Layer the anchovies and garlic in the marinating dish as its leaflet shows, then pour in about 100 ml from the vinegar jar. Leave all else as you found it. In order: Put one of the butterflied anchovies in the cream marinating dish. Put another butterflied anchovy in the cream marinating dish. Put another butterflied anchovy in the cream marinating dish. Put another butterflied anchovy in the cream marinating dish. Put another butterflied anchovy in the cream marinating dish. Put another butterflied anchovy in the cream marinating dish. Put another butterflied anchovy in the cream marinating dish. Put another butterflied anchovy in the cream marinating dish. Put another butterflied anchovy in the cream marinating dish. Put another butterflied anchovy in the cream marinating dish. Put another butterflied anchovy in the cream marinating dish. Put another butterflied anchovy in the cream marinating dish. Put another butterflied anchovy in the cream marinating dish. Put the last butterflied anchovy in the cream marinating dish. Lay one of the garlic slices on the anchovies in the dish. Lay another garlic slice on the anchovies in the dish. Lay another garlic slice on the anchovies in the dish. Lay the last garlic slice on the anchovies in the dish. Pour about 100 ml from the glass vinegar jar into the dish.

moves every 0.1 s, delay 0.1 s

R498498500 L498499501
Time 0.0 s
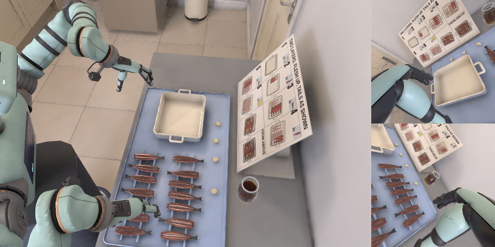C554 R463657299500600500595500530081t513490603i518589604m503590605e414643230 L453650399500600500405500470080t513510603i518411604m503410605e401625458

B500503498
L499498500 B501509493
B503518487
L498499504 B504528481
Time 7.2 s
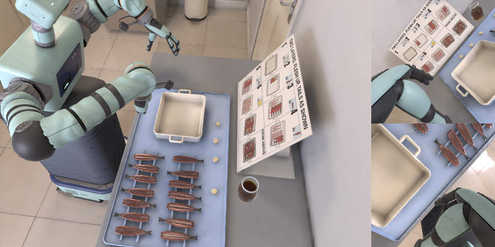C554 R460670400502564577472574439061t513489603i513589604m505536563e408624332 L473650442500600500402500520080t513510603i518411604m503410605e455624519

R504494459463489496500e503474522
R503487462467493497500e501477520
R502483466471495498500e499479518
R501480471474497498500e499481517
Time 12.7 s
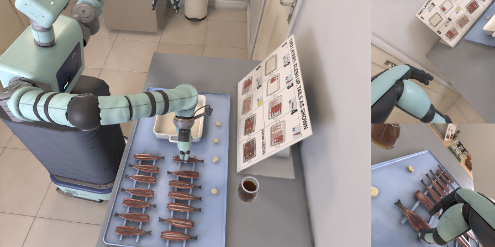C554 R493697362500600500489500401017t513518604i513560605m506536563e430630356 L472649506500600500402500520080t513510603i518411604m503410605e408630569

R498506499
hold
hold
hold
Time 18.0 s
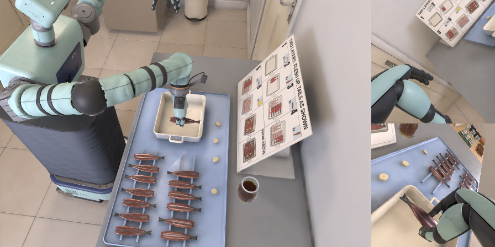C554 R490687396503598520488521403012t513522604i512556605m506536558e432625366 L472649506500600500402500520080t513510603i518411604m503410605e408630569

R495501544509499499500
R496503538507499499500
R496504528e506511513
R497503517502500500500
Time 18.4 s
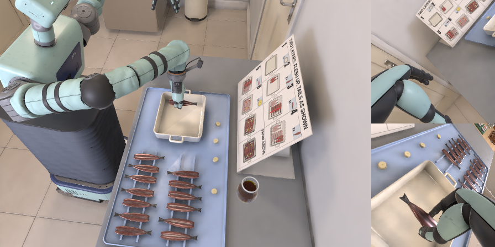C554 R488688416504595532489532406012t513522604i512556605m506536558e435628373 L472649506500600500402500520080t513510603i518411604m503410605e408630568

R498501507
hold
hold
hold
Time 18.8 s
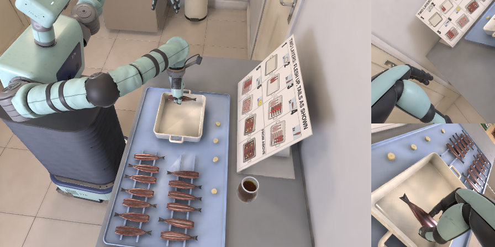C554 R487689421504594533489534406012t513522604i512556605m506536558e436630376 L472649506500600500402500520080t513510603i518411604m503410605e408630568

R499502500
R499505501
R500509503
R500513504500501500500
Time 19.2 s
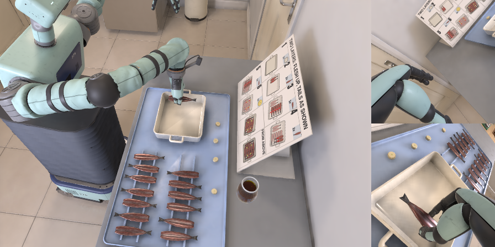C554 R487691421504594534489534407012t513522604i512556605m506536558e437632377 L472649506500600500402500520080t513510603i518411604m503410605e408630568

R500515505
R500515505
R499510504
R498506502
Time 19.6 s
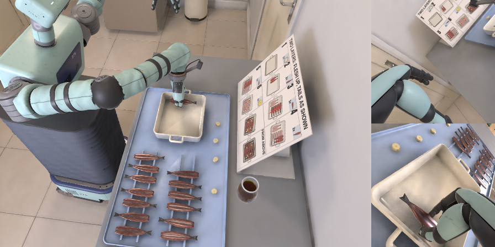C554 R488697424504594533488534407012t513522604i512556605m506536558e438635378 L472649506500600500402500520080t513510603i518411604m503410605e408630568

hold
R499499499
hold
Rt499503499i501497499
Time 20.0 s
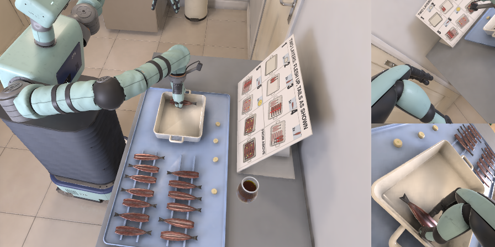C554 R488699424504594534488534407012t513522604i512556605m506536558e438636379 L471649506500600500402500520080t513510603i518411604m503410605e408630568

Rt500502500
Rt500501500i500499500
Rt501500500i499501500
Rt500499500i499502500
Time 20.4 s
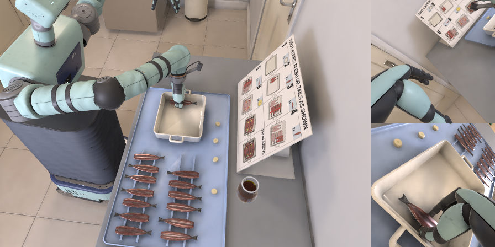C554 R488699424504594534488534407012t512521604i513556605m506536558e438636379 L472649506500600500402500520080t513510603i518411604m503410605e408630568

Rt501498500i500503500
Rt500497500i500503500
Rt500496500
Ri500503500
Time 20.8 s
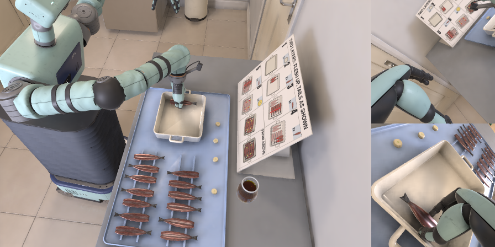C554 R488699424504594533488534407014t513521604i513557605m506536558e438636379 L472649506500600500402500520080t513510603i518411604m503410605e408630568

R499498499t500495500
R498493497i500504501
R497485494t500495501
R494476486499500500500t500498500i500501500
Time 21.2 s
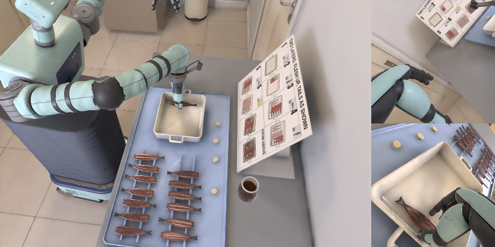C554 R488696423504594534488534407020t513517604i513561606m506536558e438634378 L472649506500600500402500520080t513510603i518411604m503410605e408630568

R490471477498499500500t500501500i500499500m500500502
R484480466495499501500t500503500m500500503
R478492457492499501500t500502500
R475498454490498501500m500500502
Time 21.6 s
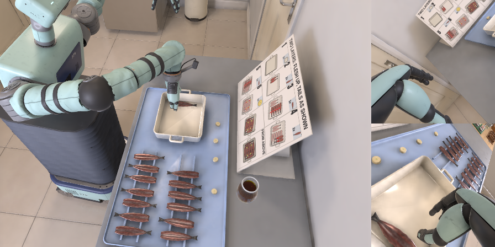C554 R483689411504596528489528405018t513518604i513561606m506536560e434627370 L471649506500600500402500520080t513510603i518411604m503410605e408630568

R475499454490498502500
R475500454490499502500e485494472
R474500453490499502500e482494471
R474501453490498502500
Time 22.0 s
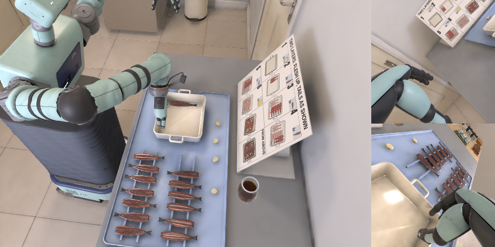C554 R473689391502599514492515401018t513518604i513560606m506536562e427622356 L472649506500600500402500520080t513510603i518411604m503410605e408630569

R475502454490498502500
R477504457492499501500
R479508462494500501500
R484509472496500501500
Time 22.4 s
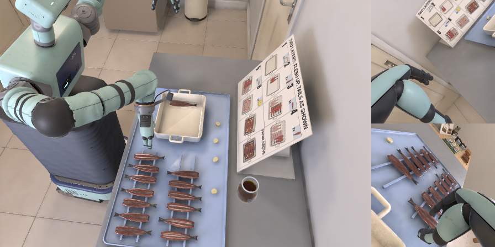C554 R462691371501600502494502400018t513518604i513560606m506536562e417619345 L472649506500600500402500520080t513510603i518411604m503410605e408630568

R491508483
R496505492
hold
hold
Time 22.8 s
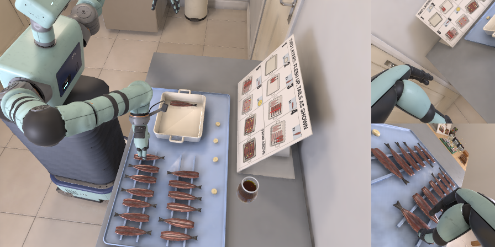C554 R459694365500600500494500400018t513518604i513560606m506536562e414620339 L472649506500600500402500520080t513510603i518411604m503410605e408630568

R498498500
hold
R499502500
R499506500
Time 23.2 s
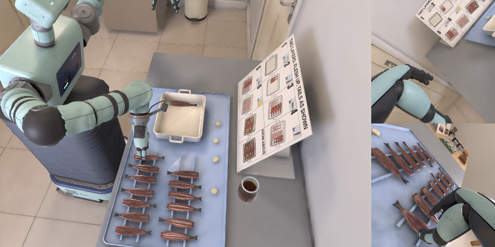C554 R459694365500600500494500400018t513518604i513560606m506536562e413620339 L472649506500600500402500520080t513510603i518411604m503410605e408630568

R499511500
R499514500500501500500
R499511499
R499507499
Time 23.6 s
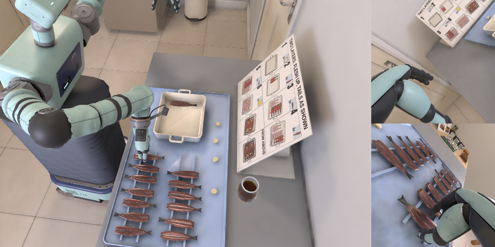C554 R459700365500600500493500400018t513518604i513560606m506536562e416623339 L472649506500600500402500520080t513510603i518411604m503410605e408630568

hold
hold
hold
R499500500
hold
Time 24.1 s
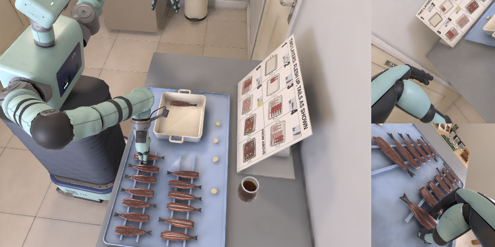C554 R459701365500600500493500400018t513518604i513560606m506536562e416624339 L472649506500600500402500520080t513510603i518411604m503410605e408630568

R499499499
hold
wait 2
Rt500504500i500495500
hold
